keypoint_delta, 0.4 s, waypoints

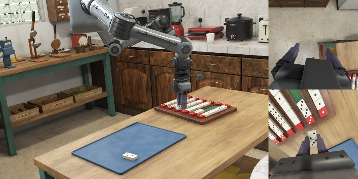R 183 529 1571, -2 100 8, 31 9 -95, 26. L 248 377 2355, 39 91 14, 49 -7 -87, 94. Base. Camera 1434, -2 27 96, 100 8 0

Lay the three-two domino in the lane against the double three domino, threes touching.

R587513554497501474490497527 L500500500 B500500500
